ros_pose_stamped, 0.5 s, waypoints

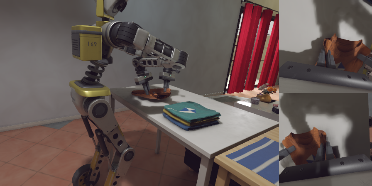R 312 -72 817, 27 -26 -93, -96 -2 -27, 6. L 466 -77 818, -22 -25 -94, -97 8 21, 6. Base. Camera -388 -944 1130, 56 78 -28, 82 -57 6
right_pose: {position: {x: 0.3117, y: -0.0715, z: 0.8174}, orientation: {x: -0.688, y: 0.700, z: -0.190, w: 0.004}}
right_gripper: {position: 0.0065}
left_pose: {position: {x: 0.4656, y: -0.0770, z: 0.8180}, orientation: {x: 0.678, y: -0.716, z: 0.014, w: 0.169}}
left_gripper: {position: 0.0063}
base: {forward: 0.0000, left: 0.0000, turn_left: 0.000}

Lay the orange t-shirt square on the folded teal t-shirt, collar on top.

right_pose: {position: {x: 0.3226, y: -0.0392, z: 0.9949}, orientation: {x: -0.692, y: 0.649, z: -0.297, w: -0.108}}
right_gripper: {position: 0.0070}
left_pose: {position: {x: 0.4771, y: -0.0380, z: 0.9947}, orientation: {x: 0.654, y: -0.693, z: 0.128, w: 0.277}}
